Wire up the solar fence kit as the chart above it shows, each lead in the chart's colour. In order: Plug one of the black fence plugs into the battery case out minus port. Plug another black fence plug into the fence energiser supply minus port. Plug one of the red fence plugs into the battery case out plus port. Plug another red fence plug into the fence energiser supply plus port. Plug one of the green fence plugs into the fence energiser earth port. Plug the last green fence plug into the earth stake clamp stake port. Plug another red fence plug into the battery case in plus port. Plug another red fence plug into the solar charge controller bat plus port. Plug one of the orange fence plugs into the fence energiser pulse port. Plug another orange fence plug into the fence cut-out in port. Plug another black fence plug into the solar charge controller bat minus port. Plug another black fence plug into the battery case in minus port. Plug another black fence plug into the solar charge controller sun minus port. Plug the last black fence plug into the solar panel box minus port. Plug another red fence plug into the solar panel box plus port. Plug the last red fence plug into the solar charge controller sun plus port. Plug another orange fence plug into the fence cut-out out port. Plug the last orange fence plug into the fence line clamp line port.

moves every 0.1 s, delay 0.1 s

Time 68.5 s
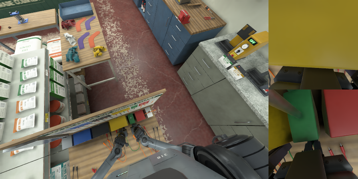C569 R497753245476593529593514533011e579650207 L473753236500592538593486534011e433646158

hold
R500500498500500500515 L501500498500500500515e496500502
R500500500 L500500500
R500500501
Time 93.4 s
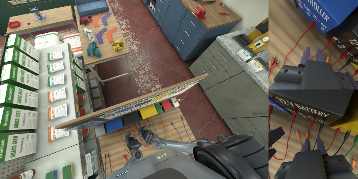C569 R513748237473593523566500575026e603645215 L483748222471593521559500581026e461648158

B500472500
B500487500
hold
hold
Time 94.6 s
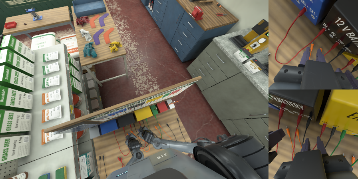C569 R513748237473593523566500575026e601645214 L486748221471593521559500581025e461648157

L506502495
L504502497
L500509500
L496517503
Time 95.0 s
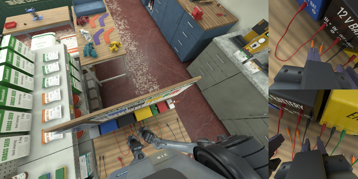C569 R513748237473593523566500575026e601645214 L488751219471593521559500581003e463648157

L493522505
L493523506
L494518505
L497512503500501499519
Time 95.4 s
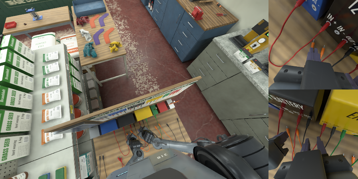C569 R513748237473593523566500575026e601645214 L485759221471593521559500581003e464649162

L498506501
L499501500500500500500
L500500500
hold
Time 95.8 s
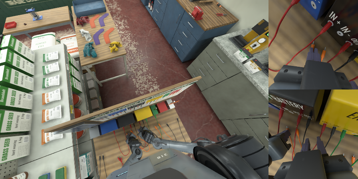C569 R513748237473593523566500575026e601645214 L485761222471593522559500580005e464649163

hold
L499500500
L498504500
L497509501
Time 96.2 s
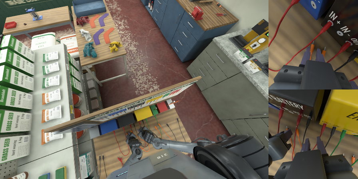C569 R513748237473593523566500575026e601645214 L484762222471593522559500580022e464649163

L497509502
L497507501
L498504500
hold
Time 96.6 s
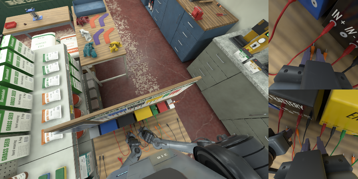C569 R513748237473593523566500575026e601645214 L483765222471593521559500580023e465650165

L500501500500500500477
hold
hold
hold
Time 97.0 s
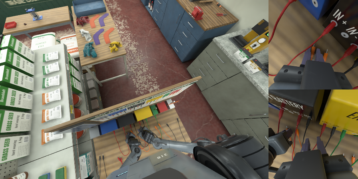C569 R513748237473593523566500575026e601645214 L483765222471593521559500580011e465650165

hold
hold
L501498501
L505486498e495499492
L508472494e492497483
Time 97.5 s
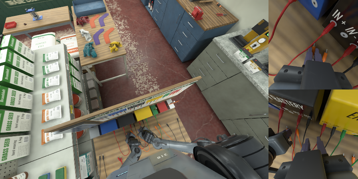C569 R513748237473593523566500575026e601645214 L484761222471593522560500580011e464649163

L506464490e490495478
R498500499 L499462489e486494477
R486500495 L478475489
R472500490 L458491490
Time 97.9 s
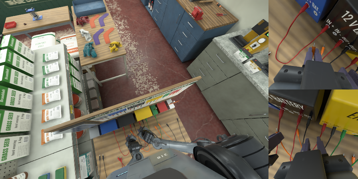C569 R510748235473593523566500575026e599646214 L479748217472593521559500580011e457647153

R461500486500501500500 L448498491
R461500486 L453499492
R470500489 L465500494e473493490
R482500494 L479500497
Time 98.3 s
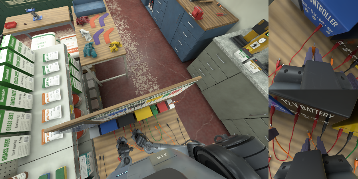C569 R494748230473593524567500575026e585650211 L461748214471593521560500580011e443643146

R492500496 L490500499
R496500498 L495500499
R497500499 L497500500
R498500500 L498500500
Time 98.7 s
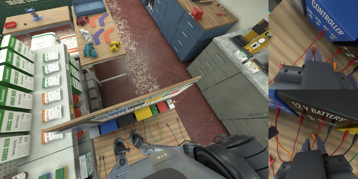C569 R493748229473593524567500575026e582650210 L459748214471593522559500580011e440642145

hold
hold
hold
R500500495500496500481
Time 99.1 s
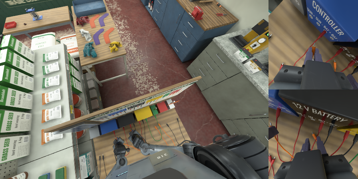C569 R492748229473593523566500575026e582650210 L458748214471593521559500580011e440642145

R501501489500492500500
R502501486501489500500
R502501483500486500500
R502502483500486500500
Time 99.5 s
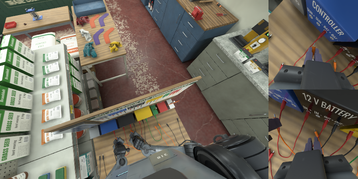C569 R493748223470593519553500585004e585650211 L458748213471593521559500580011e440642145

R502502485500488500500
R501501488500491500500
R500502493500494500500
R496512499
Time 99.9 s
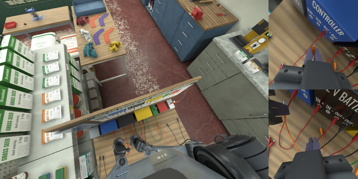C569 R494749218467593515540499591004e587650213 L459748213471593521559500580011e440642145

R492523503
R490527506
R493525509
R501515516
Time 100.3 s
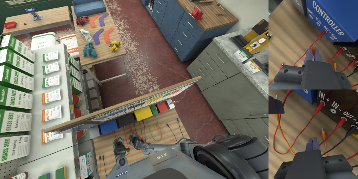C569 R490760221467593515540499592004e577651214 L458748213471593521559500580011e440642145

R508505522
R511501522e510500514
R507500516500499500519
R503500509
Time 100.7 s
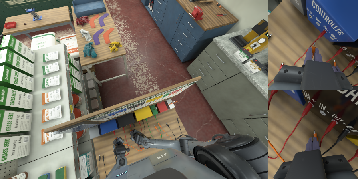C569 R494762229467593515540499592004e580652219 L459748214471593521559500580011e440642145

hold
hold
hold
hold
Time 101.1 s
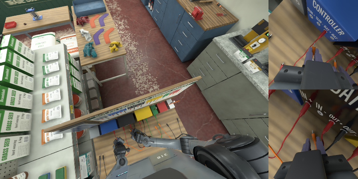C569 R494762229467593514539500592022e580652219 L459748213471593521559500580011e440642145

R499500502
R497504503
R496508503
R495508503
